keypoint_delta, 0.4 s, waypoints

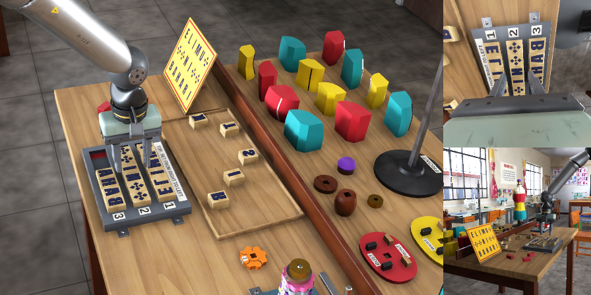R -140 786 935, 0 100 1, -94 0 -35, 47. Base. Camera 1643, 3 62 78, 100 -5 0

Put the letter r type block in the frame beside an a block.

R650503469499501501499500500
